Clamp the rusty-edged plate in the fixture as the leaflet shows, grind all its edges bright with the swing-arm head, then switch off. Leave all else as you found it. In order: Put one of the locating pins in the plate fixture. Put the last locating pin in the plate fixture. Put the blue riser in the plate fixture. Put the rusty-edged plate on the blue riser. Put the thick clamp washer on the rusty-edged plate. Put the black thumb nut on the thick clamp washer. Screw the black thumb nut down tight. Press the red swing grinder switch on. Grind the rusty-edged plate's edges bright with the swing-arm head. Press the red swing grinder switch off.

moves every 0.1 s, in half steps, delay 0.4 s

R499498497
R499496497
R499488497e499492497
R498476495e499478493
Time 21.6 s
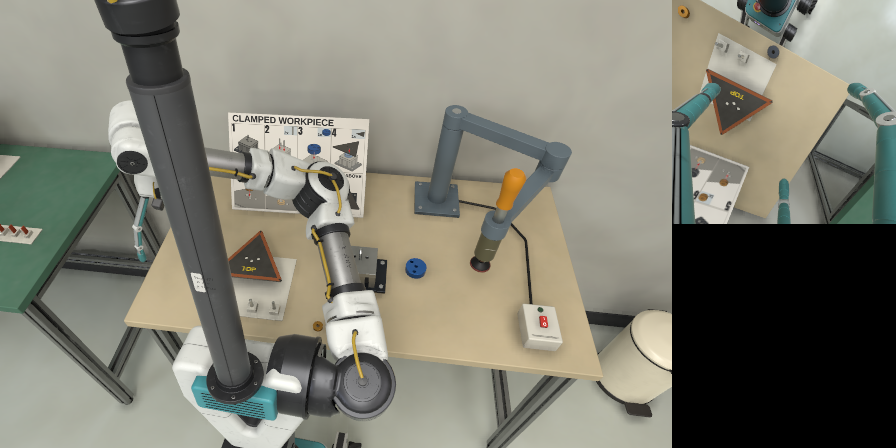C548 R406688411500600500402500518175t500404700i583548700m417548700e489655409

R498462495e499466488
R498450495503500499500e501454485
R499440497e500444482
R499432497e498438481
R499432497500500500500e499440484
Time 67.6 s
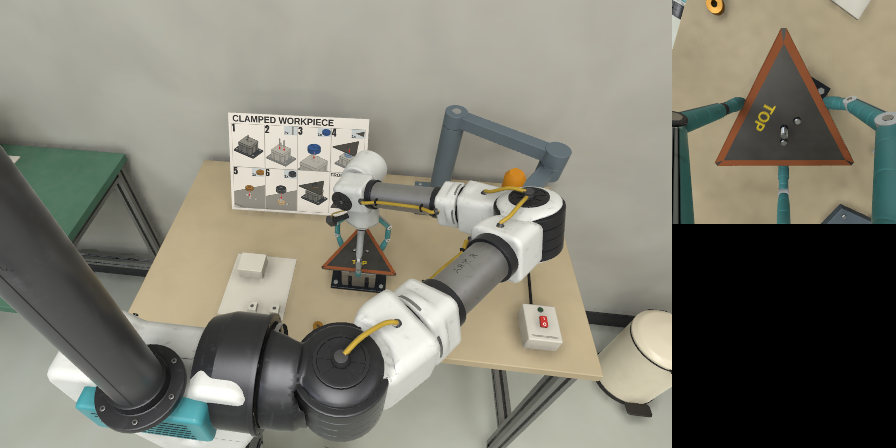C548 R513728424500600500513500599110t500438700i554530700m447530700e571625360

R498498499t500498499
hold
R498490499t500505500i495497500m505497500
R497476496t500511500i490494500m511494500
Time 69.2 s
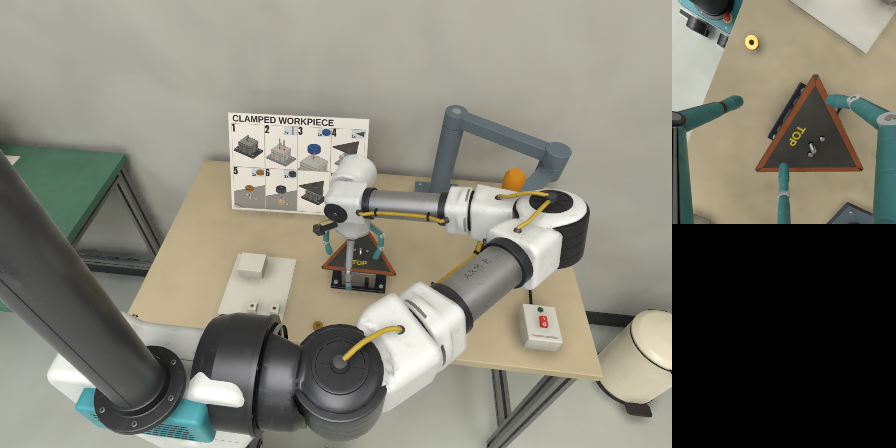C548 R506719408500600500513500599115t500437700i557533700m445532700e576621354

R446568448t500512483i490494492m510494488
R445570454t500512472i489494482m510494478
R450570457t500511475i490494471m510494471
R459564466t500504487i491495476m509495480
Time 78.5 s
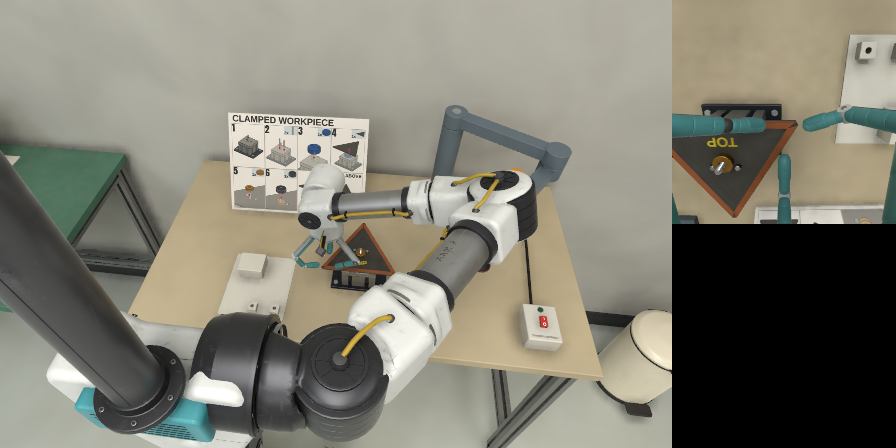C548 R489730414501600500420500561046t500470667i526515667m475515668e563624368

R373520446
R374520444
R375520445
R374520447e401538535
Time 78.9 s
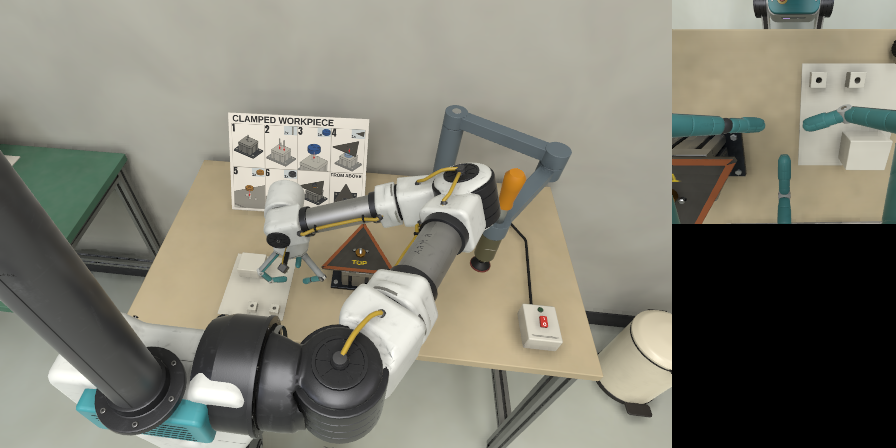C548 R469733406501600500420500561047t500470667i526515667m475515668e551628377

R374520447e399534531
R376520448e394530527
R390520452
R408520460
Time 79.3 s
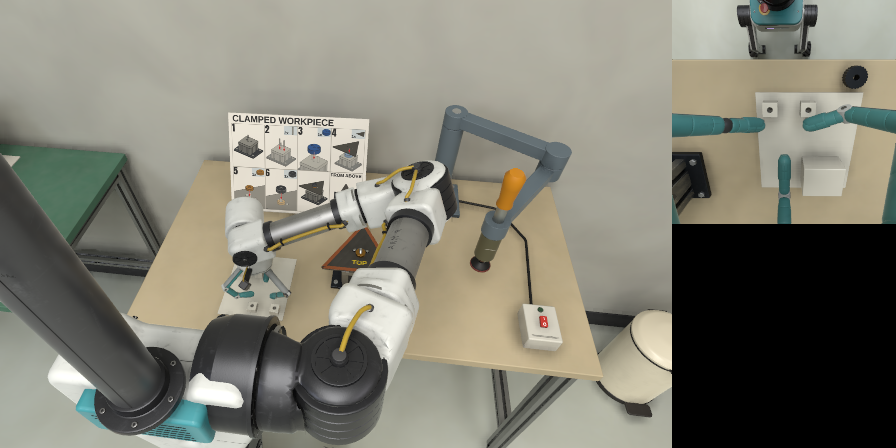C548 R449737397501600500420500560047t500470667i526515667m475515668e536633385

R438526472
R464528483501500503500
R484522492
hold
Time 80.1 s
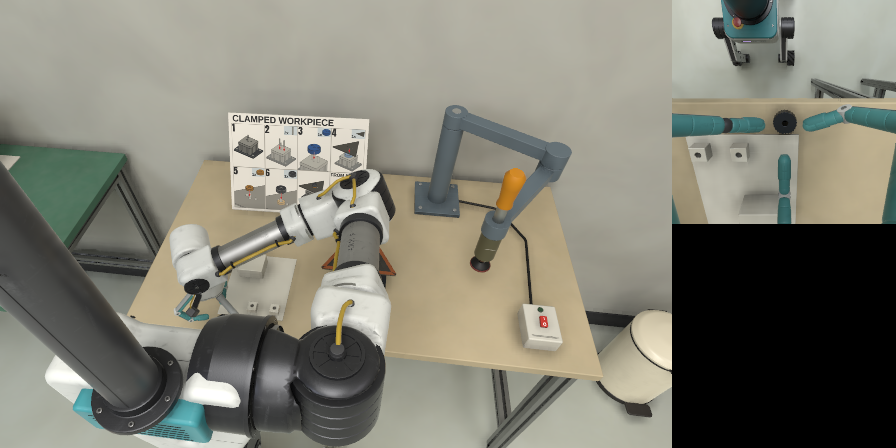C548 R423744387500600500420500561047t500470667i526515667m475515668e510643390

hold
R498508499
R497520501e494508495
R497536501498500499500e492514494
R496544503
R496546503
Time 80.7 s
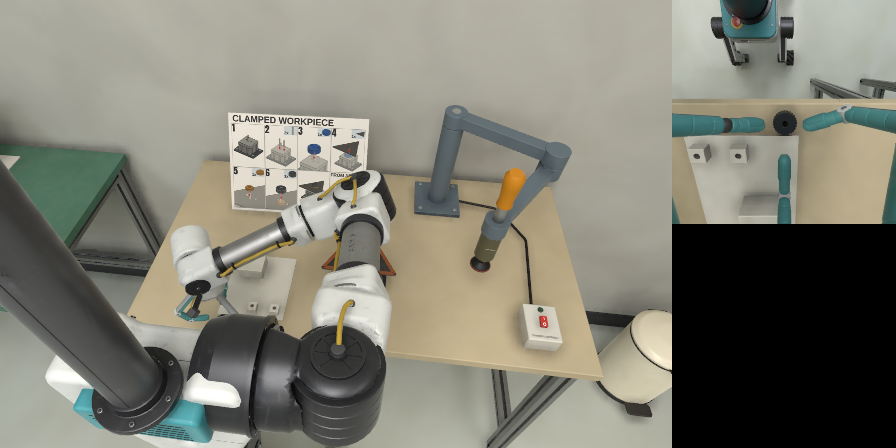C548 R423745387499600500420499560047t500470667i526515667m475515668e511644390

R497540501
R498530499
R496520498
R496512498
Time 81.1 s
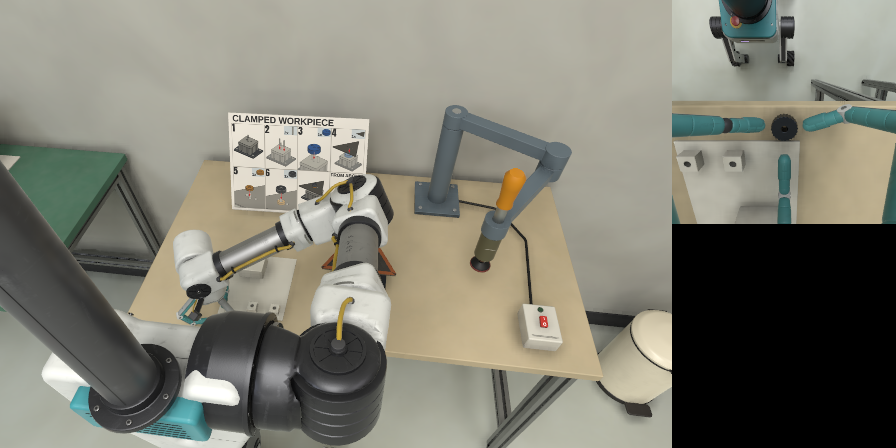C548 R423751387500600499420500560047t500470667i526515667m475515668e509645390

hold
hold
hold
Rm499500501
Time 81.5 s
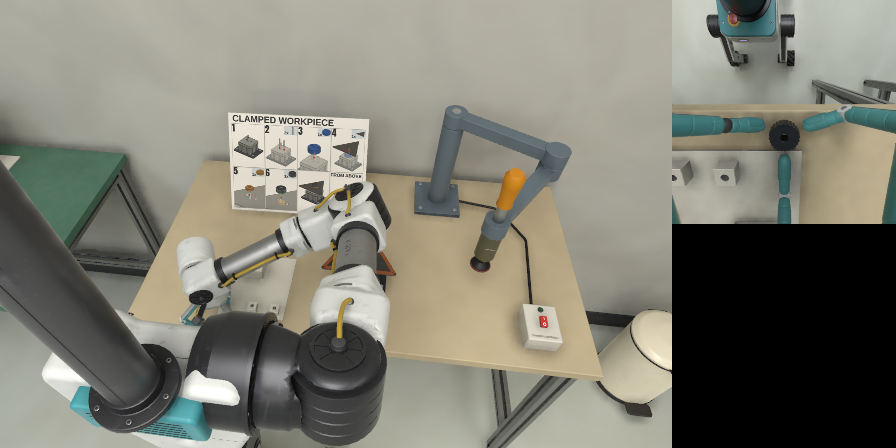C548 R423756387500600499420500561047t500470667i526515667m475515668e508649389

Rt500503500i498499500m502499501
Rt500505500i496498500m504497501
Rt500505500
R499500497t500505500i496498500m504497500
Rt500505500i496498500m504498500
Rt500505500i496497500m504498500
Rt500499500i496497500m504498500
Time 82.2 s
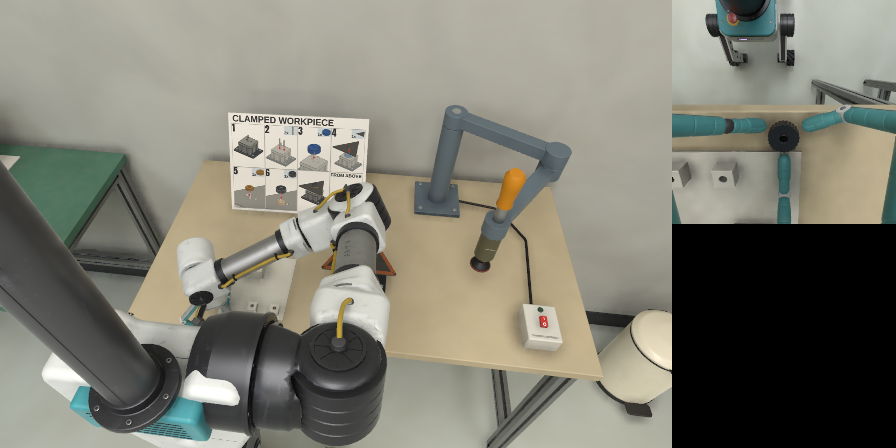C548 R423756387500600500420500560042t500473667i524514667m476514667e508649389

Rt500501500i500499500m500500501
Rt500503498i497498498m502499499
Rt500506497i495498497m504498498
R498498499
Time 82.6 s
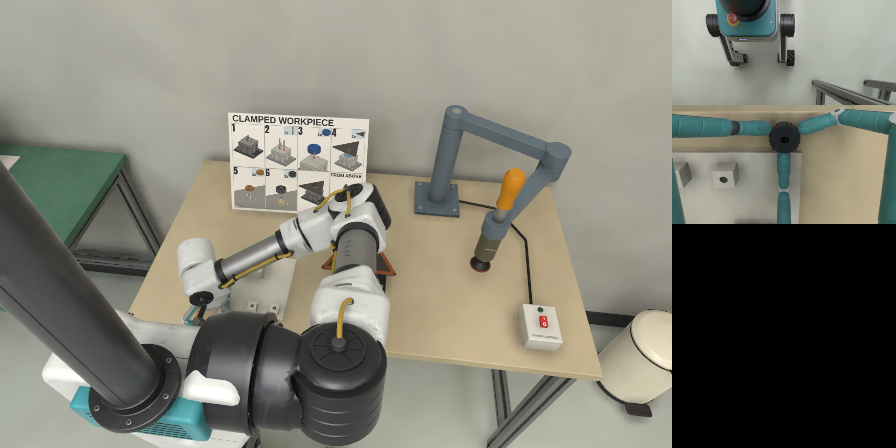C548 R423756387500600500420500560031t500479668i520512668m481511667e508650388

R498486499i495497498
R500472500t500504499
R507454504t500502500i497497499m503498499
R520442508
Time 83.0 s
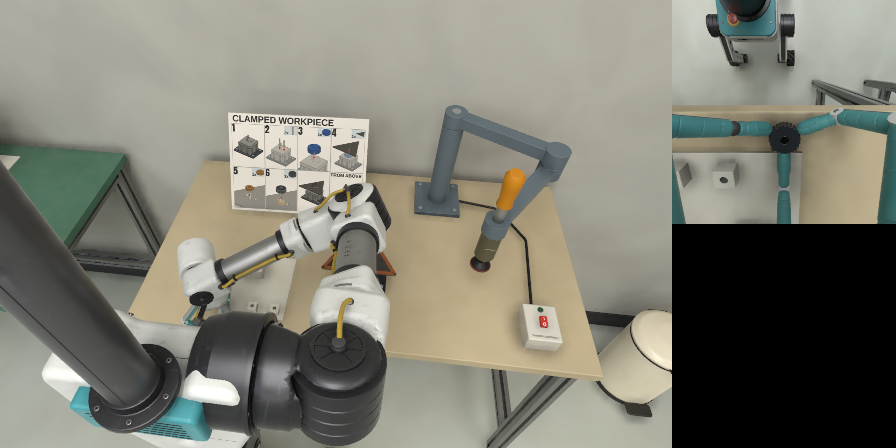C548 R423756387500600500420500560030t500479667i519511667m482510667e508650388

R546438519t500503499
R571438528500494500500i496498498m504498498e572446499
R594444537500464500500t500504498i495497498e589434494
R606446543500430500500e595416490
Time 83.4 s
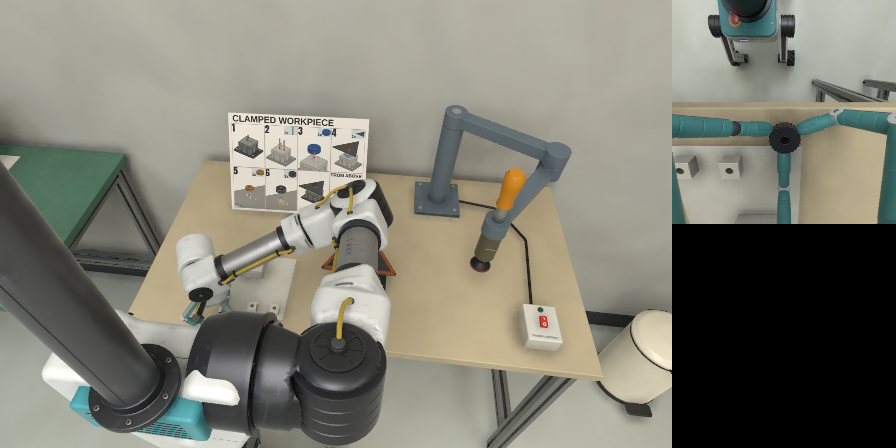C548 R424752388500600500420500560030t500479667i519511667m482510667e509648389

R614448545501404498500m504497498
R616448546501392498500
R616448546499388497500
R616448546498386499500
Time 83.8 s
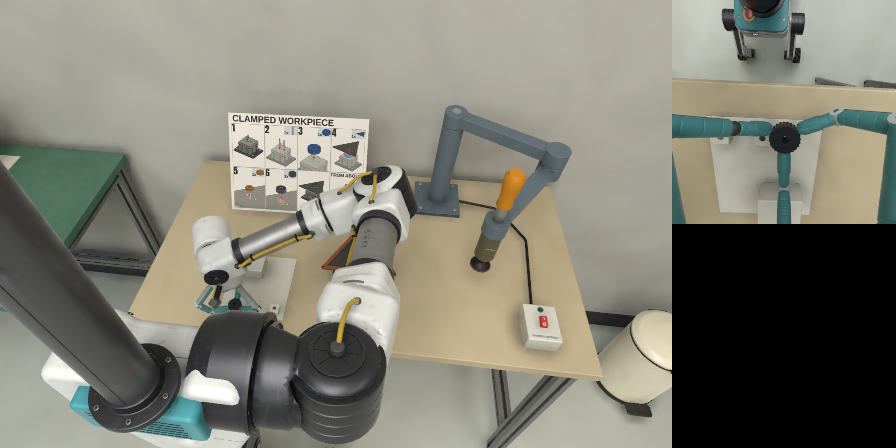C548 R436742392499600500415499553030t500479667i519511668m482510667e520640389

R615450548498386499500e585428458
R615452548500386500500e583436453
R618456547501386498500e577442450
R619462548501386498500e574452448
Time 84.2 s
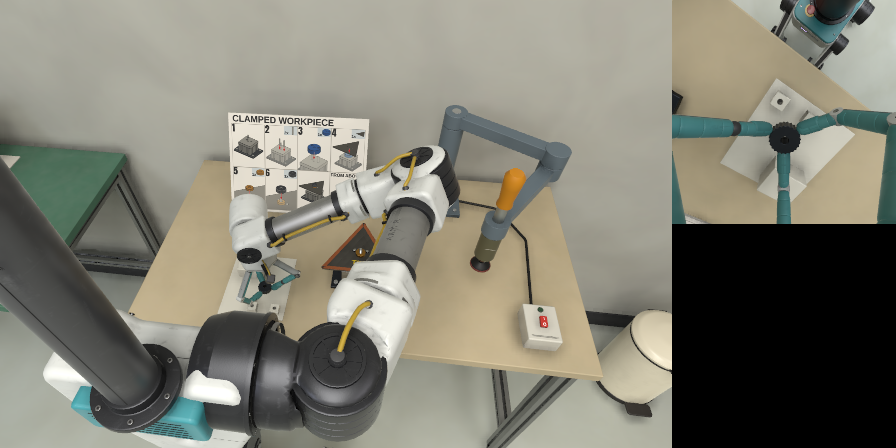C548 R455734400500600500400500496029t500479667i519511668m482510667e536626386

R621468549501386498500e570460446
R621474549499386497500e562468449
R618480550501386498500e557480451
R614486545501386498500e551488454
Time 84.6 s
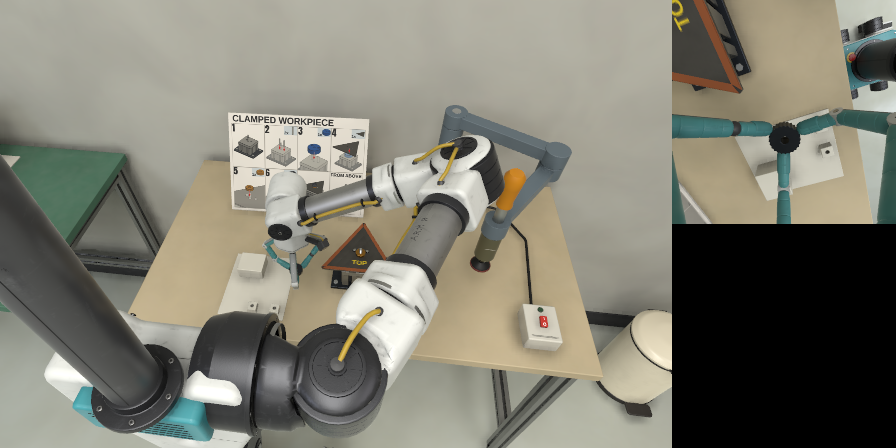C548 R474727408499600500422499437029t500479667i519511668m482510667e549615378

R602492541500386500500e543494459
R590496535501386498500e532496469
R575500529501386498500
R560502524501392498500
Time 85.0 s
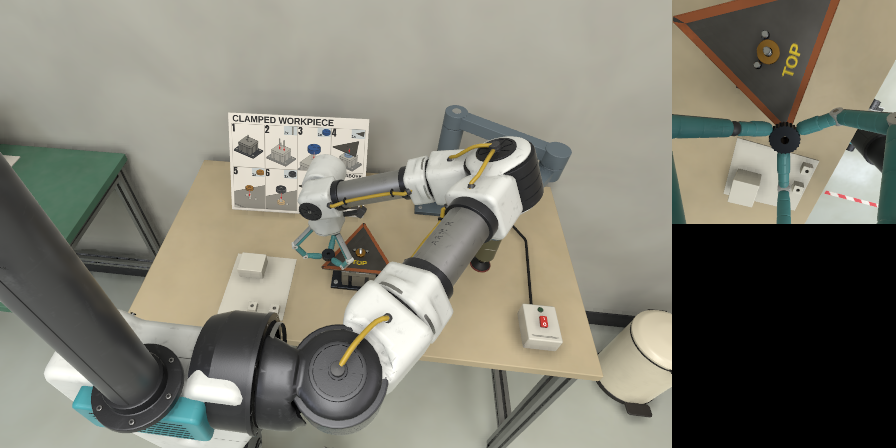C548 R494723417500600500475500403029t500479667i519511668m482510667e560609370

R537508515501420498500
R520512508
R506512501
hold
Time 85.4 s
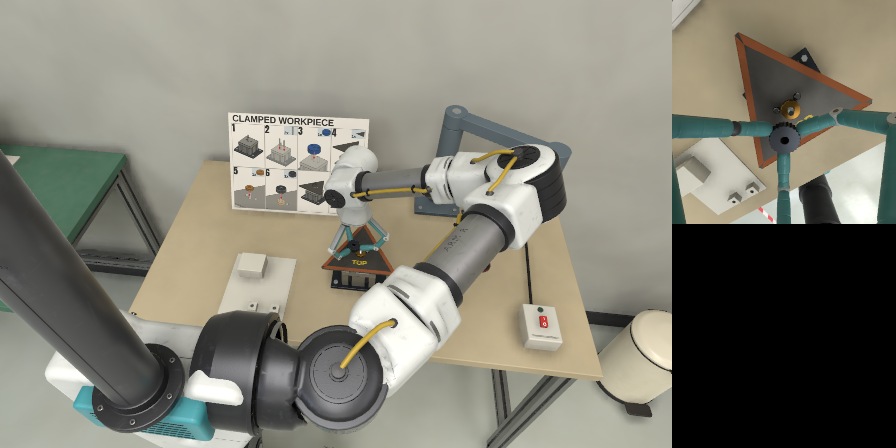C548 R509723423500600500538500407029t500479667i519511668m482510667e566608364

hold
R498496499500500500500
R498496499
hold
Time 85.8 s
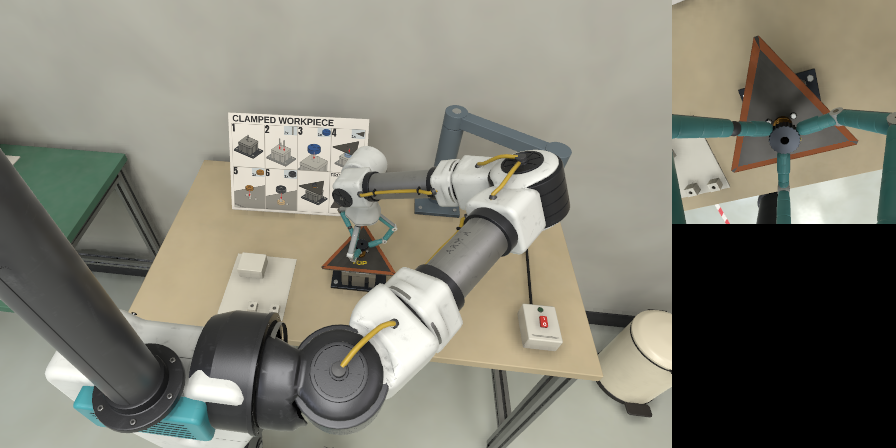C548 R513725424500600500561500421029t500479667i519511668m482510667e567610363

hold
R494500499
R493502501
R493504501
R496506500
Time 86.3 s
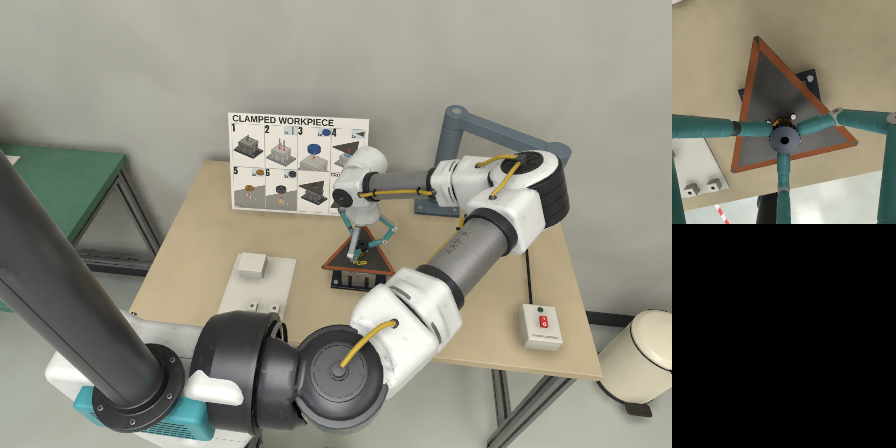C548 R513725424500600500561500421029t500479667i519511668m482510667e567610363

R496510498t500503499i495497497m505498497
R497514496
hold
hold
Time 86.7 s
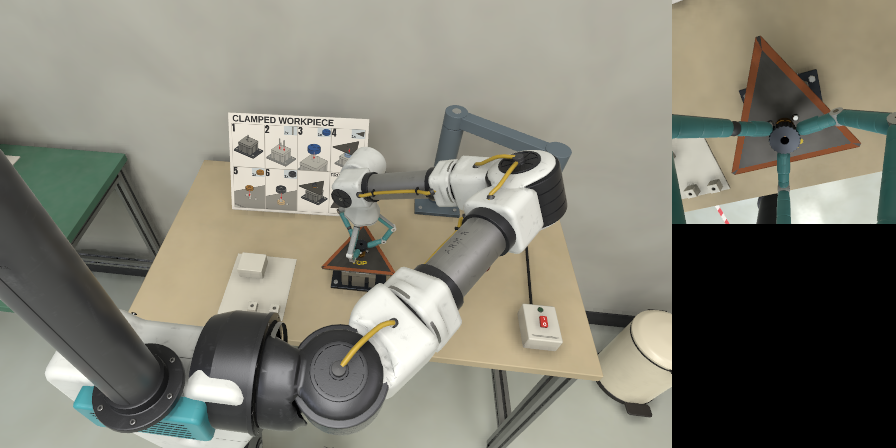C548 R513726425500600500561500421029t500479667i519511668m482510667e567610364

hold
hold
R498496499500544500500t500504498i494496497m506497497e500500500
R498498499500588500500t500506497i493496496m507496496
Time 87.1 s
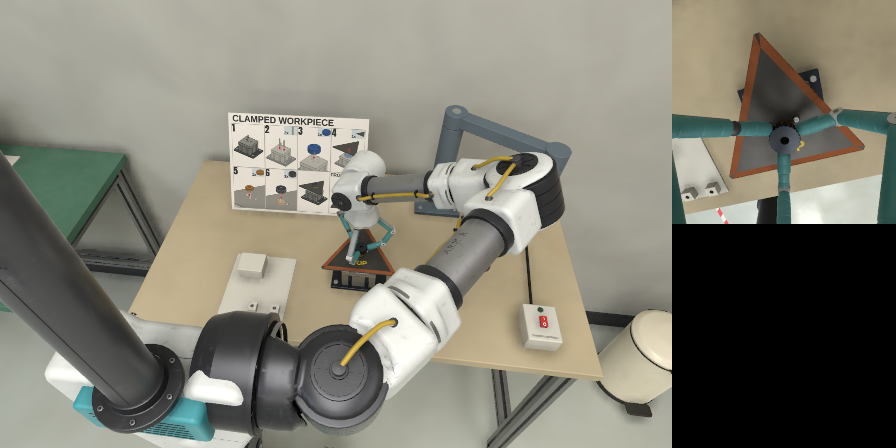C548 R513729424500600500561500421029t500479667i519511667m482510666e566612364

R498498499500624500500i492496496e500500500
R498498499500636500500
R496496498500640500500t500505498m507495497
R496496498500642500500e504508497
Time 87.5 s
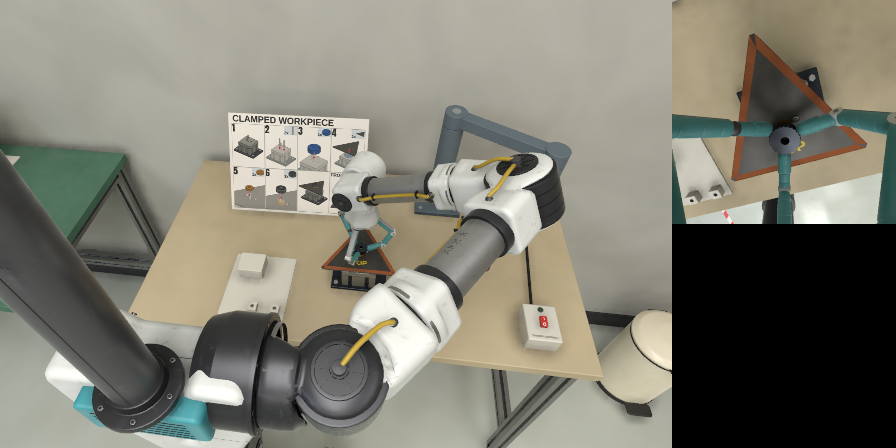C548 R513729424500600500552500415029t500480667i519511667m482511666e566612364

R496496498500642500500
R496498498500642500500e500502500
R496498498500642500500
R496498498500642500500
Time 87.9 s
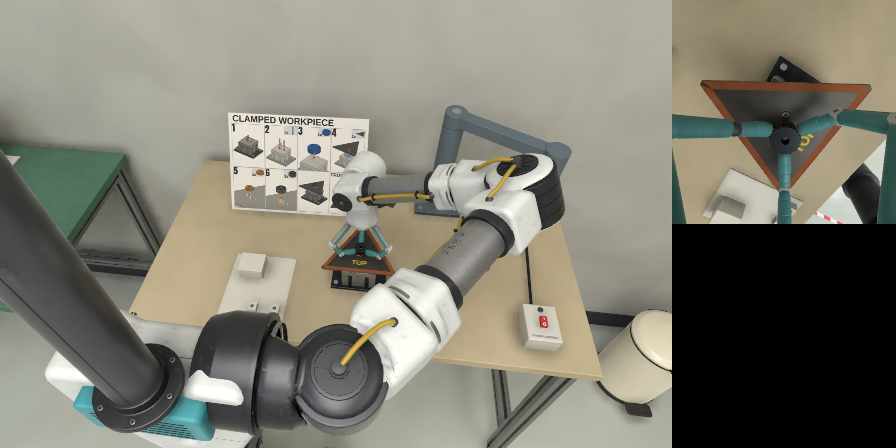C548 R513729425500600500480500402029t500480667i519511667m483511666e567612364

R496498498500642500500e504508497
R496498498500642500500
R496498498498642499500e504506497
R495498497500642500500
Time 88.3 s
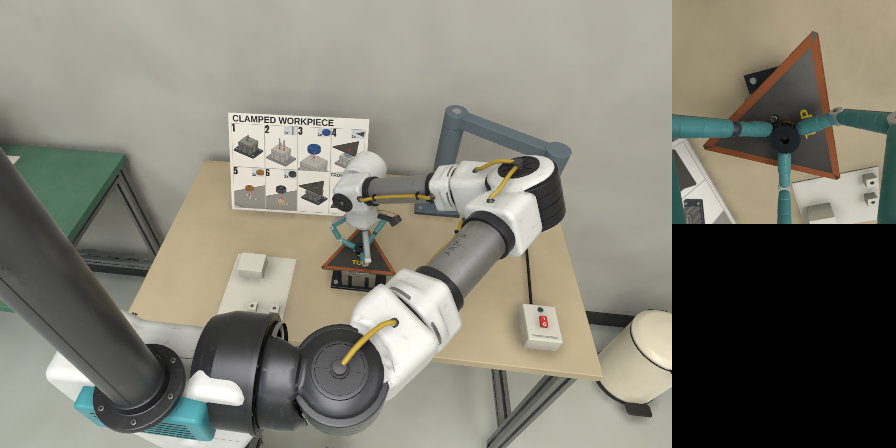C548 R513729425500600500416500446029t500480667i519511667m483510666e567613364

R495498497500642500500e500504500
R495498497500642500500
R496498498500642500500
R496498498500642500500i492498497e504510497
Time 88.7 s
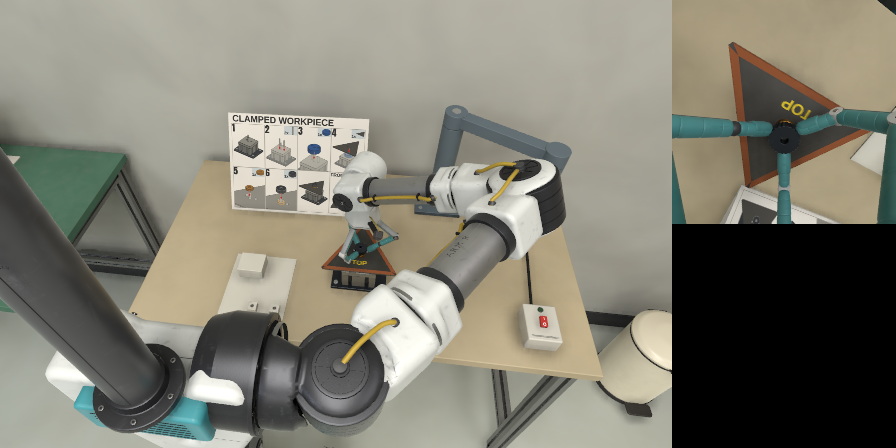C548 R513729425500600500403500522029t500479667i519510667m483510666e567614363

R496498500500642500500
R494498499500642500500e500504500
R496498500500642500500
R496498500500642500500
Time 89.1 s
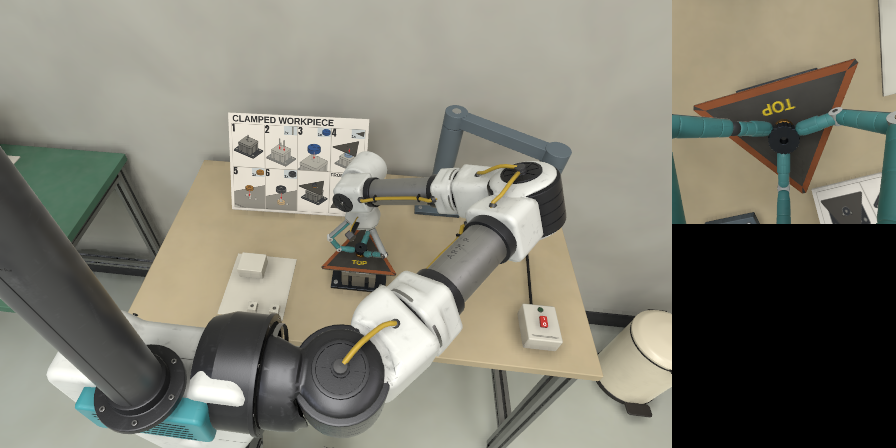C548 R513729424500600500448500585029t500479667i519510667m482510666e568615363

R496498500500642500500e505510496
R496500500500642500500
R496498500498642499500e504506497
R496498500498642499500i494496498m508496496
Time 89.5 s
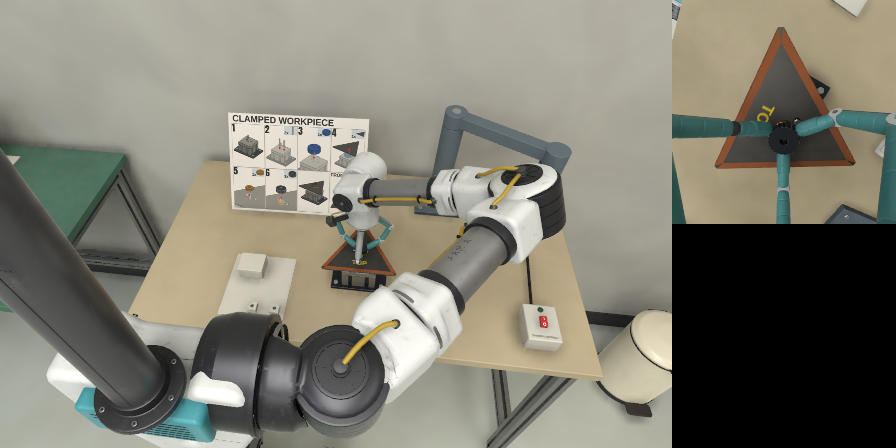C548 R513729424500600500525500597029t500479667i518511667m482510667e568616363

R497498501498642499500e500506500
R497500501501636498500
R498500499501598498500
R498500499501556498500
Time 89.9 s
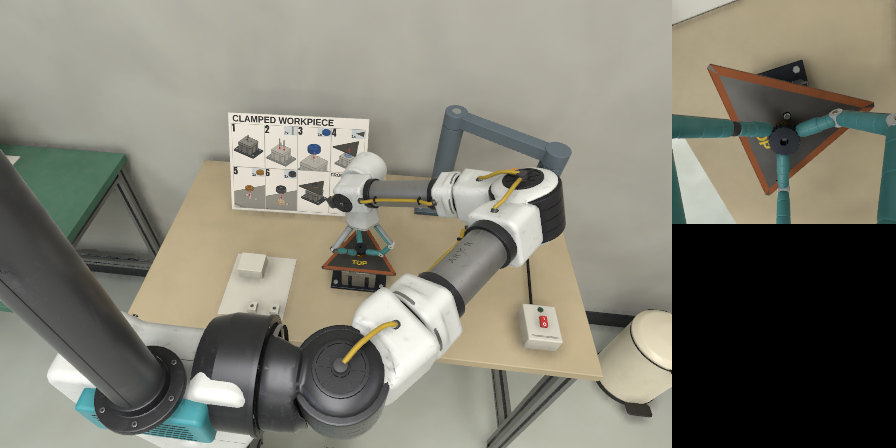C548 R513729424500600500587501550029t500480667i518511667m481510667e569617363

hold
hold
hold
hold
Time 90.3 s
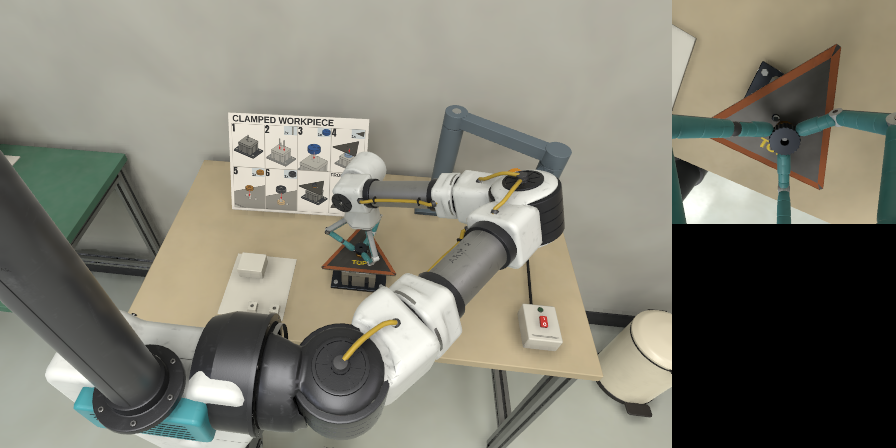C548 R513729424500600500599500484029t500480667i518511667m482510666e569618362

R498498499
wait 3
Rt500503499i496498498m505497498
Rt500501500i499500500m501499500
Rt500499500i501500500m499500500
Rt500498500i501501500m499501500
Rt500498500i502501500m498501500
R496500498t500497500i502501500m498501500
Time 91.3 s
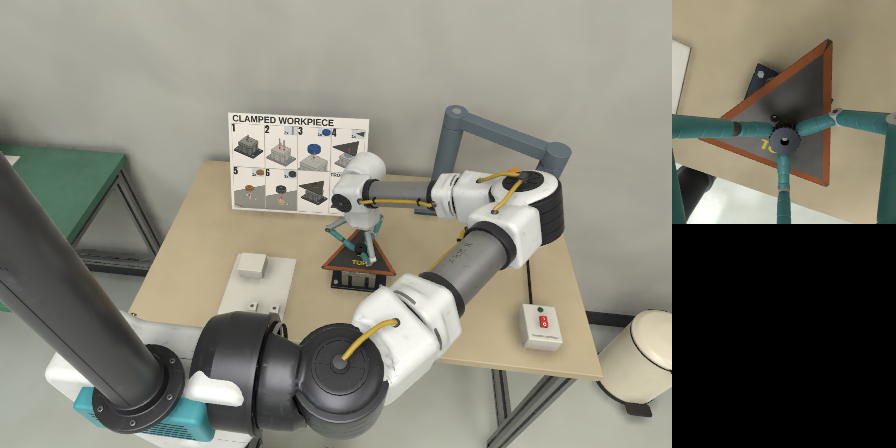C548 R513729424500600500598500479030t500480667i519512667m481511667e569618362

Ri502501500m498501500
R496498498t500498500
R498498499500482500500t500498500i501500500
R498496499500438500500
R498496499500392500500
R499496497500362500500e497492501
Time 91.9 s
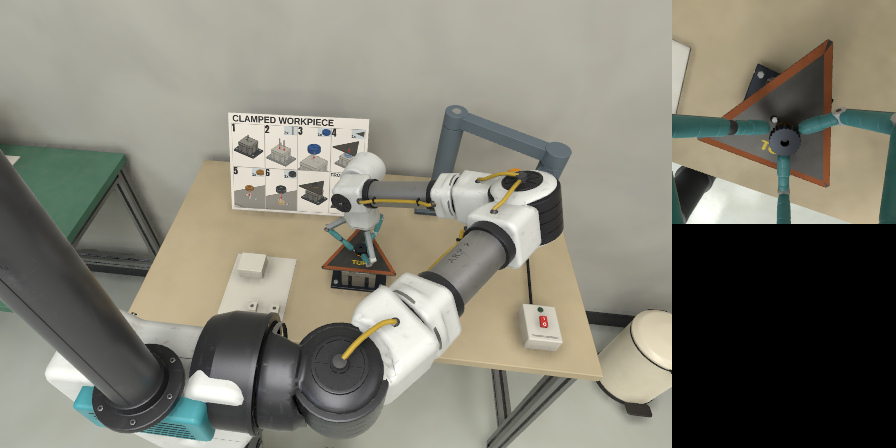C548 R513729425500600500598500479037t500476667i521513667m478512667e569618362

R497498496500348500500
R496498498500346500500
R496498498500344500500m500501501
R498498499500344500500e496492503
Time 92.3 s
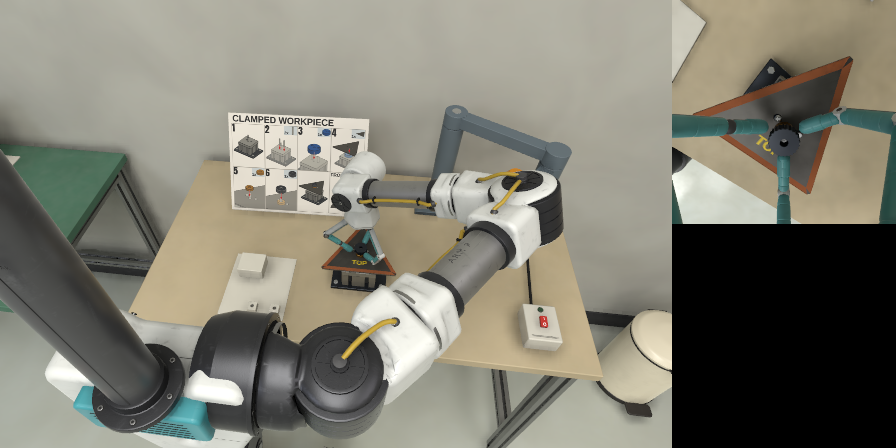C548 R513729425500600500600500505038t500474667i522513667m478512667e569619362

R499498497500344500500
R499496497500344500500e496486503
R497496496500344500500
R496496498500344500500
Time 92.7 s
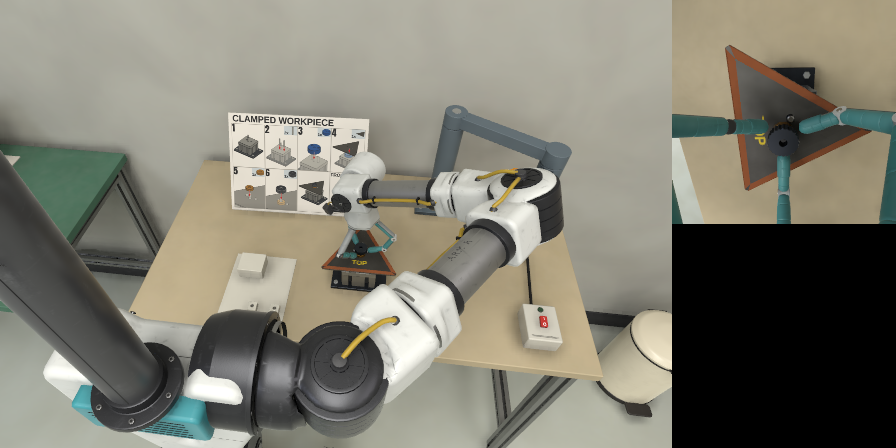C548 R513729425500600500553500585039t500474667i522513667m478513667e568618363

R496498498500346500500e495496504
R496498498500346500500
R498498499500344500500e496488503
R498498499501344498500
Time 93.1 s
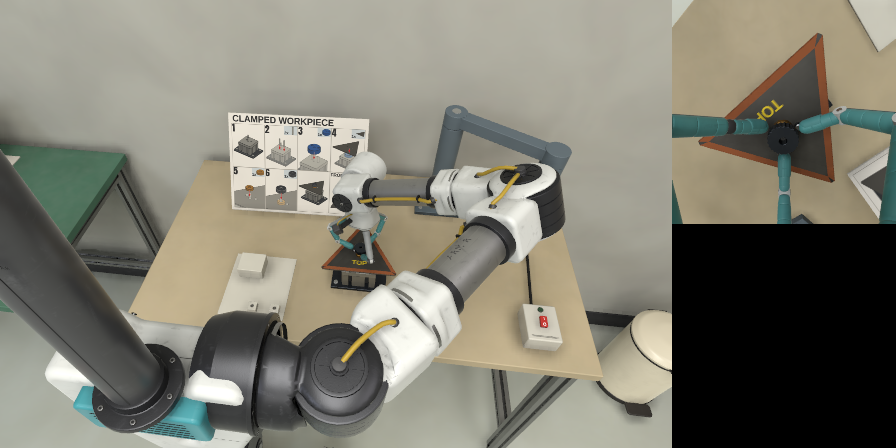C548 R513729425500600500468500595039t500474667i522513667m478513668e568616363

R498496499501344498500
R496496498501344498500e500498500
R496496498500344500500
R497498496500344500500e496490503
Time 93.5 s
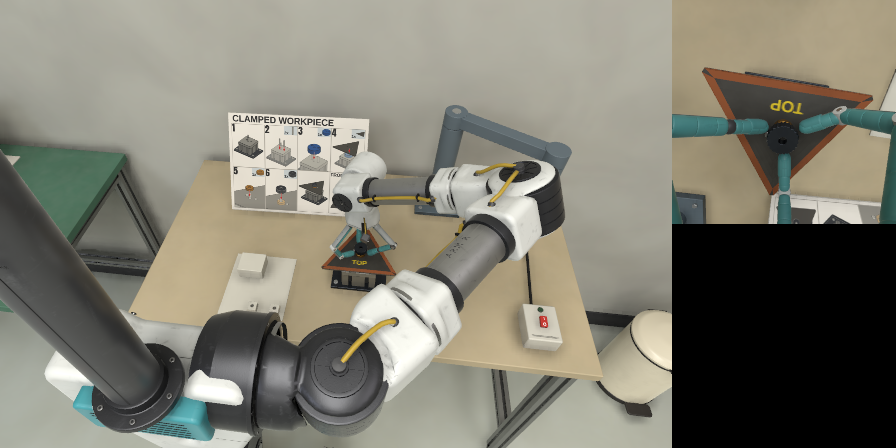C548 R513729425499600500407499537039t500474667i522513667m478513668e568615363

R499498497500344500500
R498496499500344500500
R497498496500346500500e501494498
R498498499500346500500
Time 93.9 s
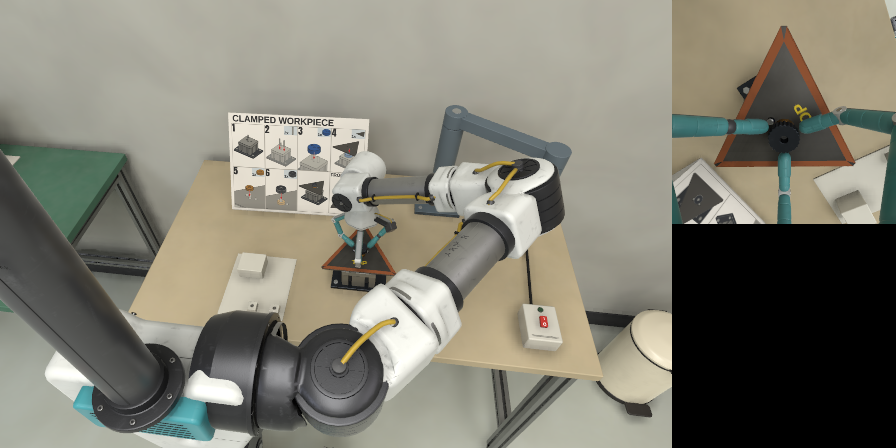C548 R513729425500600500412500452039t500474667i522513667m478513668e567614364

R498498499500346500500
R498496499500344500500e500498500
R496496498500362500500
R497496496502406501500
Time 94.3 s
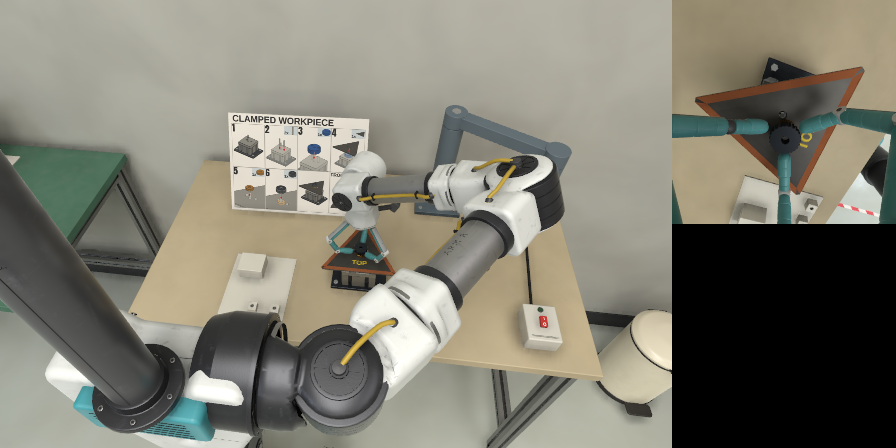C548 R513729424500600500480500402039t500474667i522513667m478513668e567612364

hold
hold
R498498499
hold
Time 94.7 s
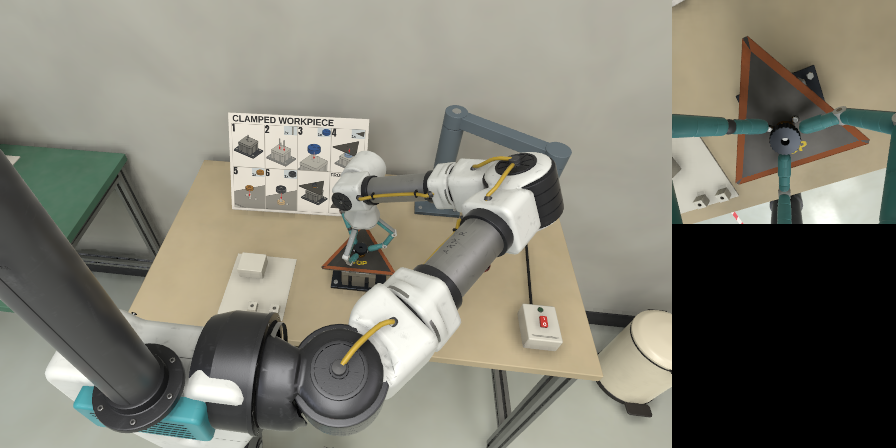C548 R513729425500600499559500419039t500474667i522513667m478513668e566612365

Rt500502500i499499500m502499500
Rt500505500i496497500m504497500
Rm504497500
Rt500505500i496498500m504497500
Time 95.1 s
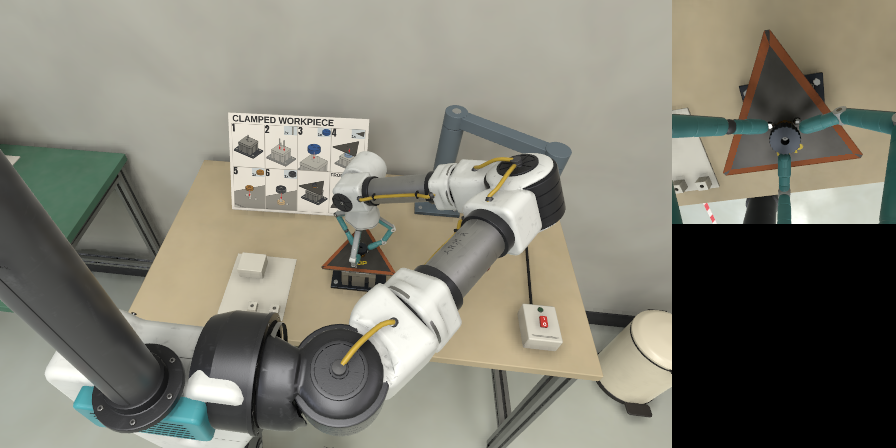C548 R513729425499600500569500427039t500474667i522513667m478513668e567612364

Rt500505500i500501500m500500499
Rt500501500i498499499m502499499
Rt500503498i494497497m506497497
Rt500505496i490494495m510494495
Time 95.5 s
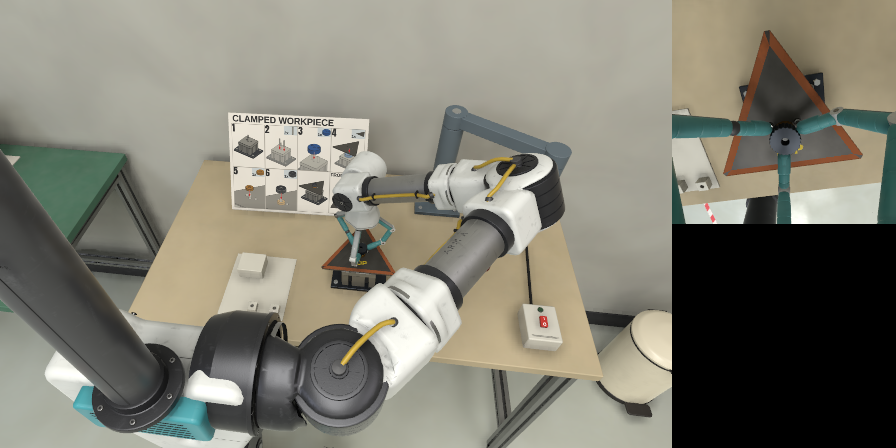C548 R513729425499600500569500427032t500478667i520511668m480512668e567612364

R499498497501502498500t500507496i490494495m510494495
R496496498501536498500e500500500
R496496498501580498500
R496496498500618500500i491496496e500502500
R498496499500636500500
R496496498500642500500t500505497i492497496m507495496e500500500
R497496496500644500500t500506497i491497496m507494496
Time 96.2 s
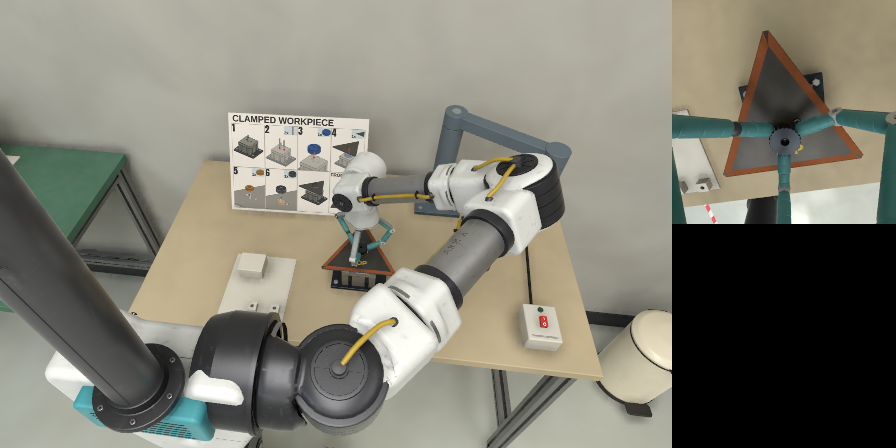C548 R513729425500600500566500425029t500480667i519510667m482511667e566612364

R497496496500646500500i490496496m508494496
R496498498500646500500e504508497
R496498498500646500500
R496496498500644500500
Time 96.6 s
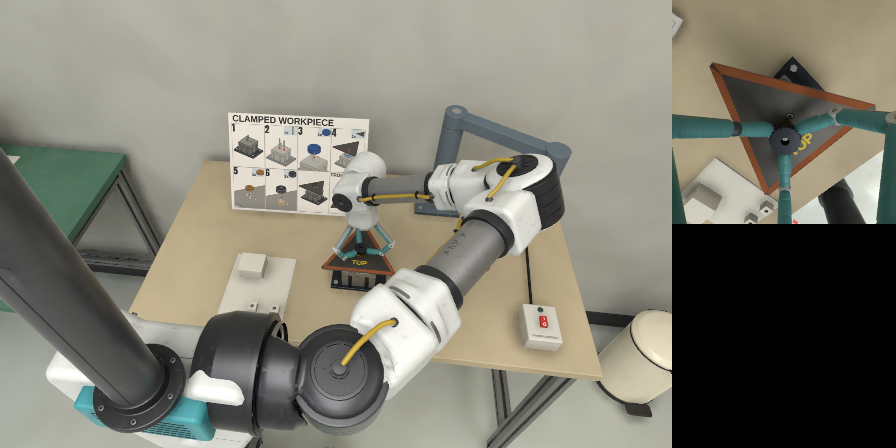C548 R513729425500600500502500400029t500480667i519510667m482511667e567612364

R496496498500644500500e504508497
R496496498500644500500
R496496498498644499500e500500500
R496498498498644499500
